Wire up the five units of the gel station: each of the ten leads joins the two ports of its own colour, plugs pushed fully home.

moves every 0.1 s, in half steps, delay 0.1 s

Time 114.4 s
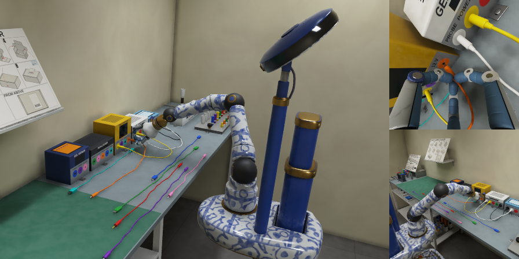C519 R437682711431569521566572480005t500489632i509504632m490504632e555612678

R492500503
R492500501
R496500502
Rt500501500i496498498m504499498
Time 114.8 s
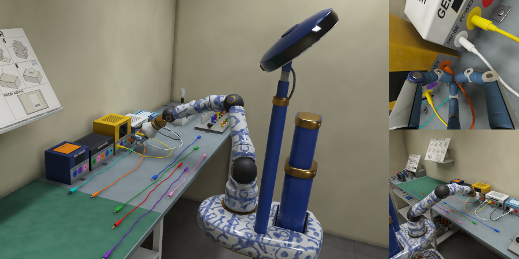C519 R436682712430569521566573480005t500489632i509505632m490505632e554613679

hold
hold
Rt500501499
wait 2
R492500501
R488500503
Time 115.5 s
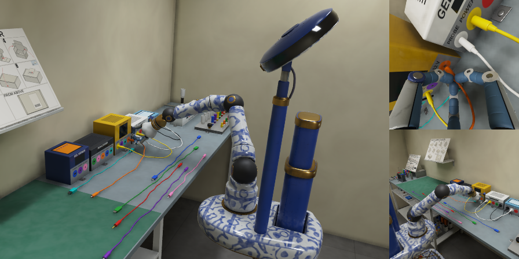C519 R436682712430569521566573480005t500490631i509505632m490505633e554614679

R490500503
Rm505498497
hold
hold
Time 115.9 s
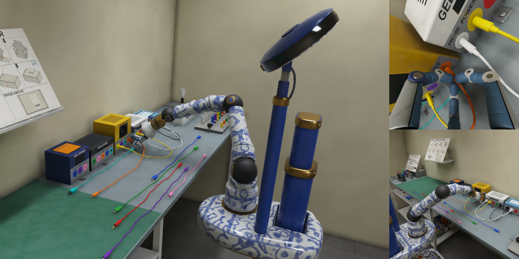C519 R435682712431569521566572480005t500490631i509506632m490506633e553614680

hold
hold
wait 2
R488500503
R481500504t500505497i489493492m512493492
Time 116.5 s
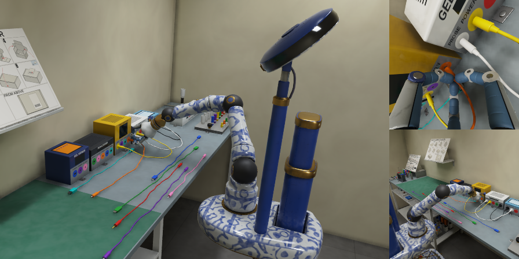C519 R435682712431569521566572480005t500490631i509506632m490506633e553614680

R477500505t500508495i486491489m515491489
R475498505t500504498i489492493m511492493
R481500506t500499501i491495495m509495495
Rt500496503i494496498m506497498
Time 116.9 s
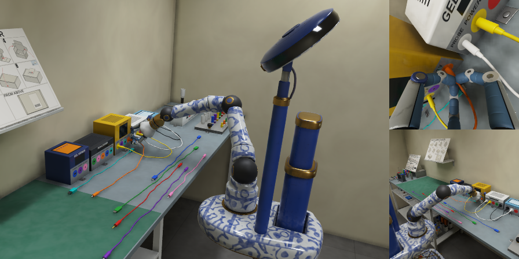C519 R433682712431569521566572479003t500495628i509506632m489506632e552615680

Rt500497502i495495498m507496497
hold
hold
hold
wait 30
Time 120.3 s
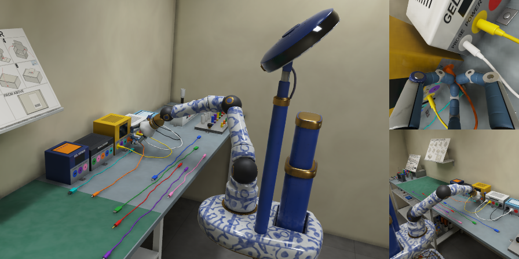C519 R433682713431569521566572480006t500492630i508508632m488508632e552615681

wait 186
R492504501
R500504498m507495497
R500502498t500498501i497496499m505497498
Rt500496501i501500499m501500499
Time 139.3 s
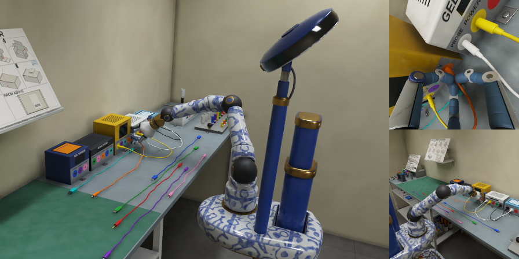C519 R433682712431569521566573480005t500491631i508505632m489505633e552615680

Rt500495502i504502500m499502500
R498500500m498502500
Ri504502501
Rt500498500m498502500
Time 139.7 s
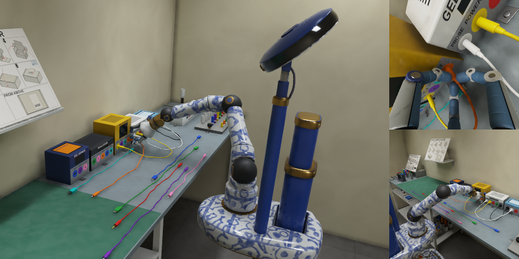C519 R433682712430569521566573480011t500486633i512507632m488507632e552615680

R502500498m499501500
R506500497t500497500i502501500m498501500
R508500497t500498500
R508496497t500498500i502501500m498501500
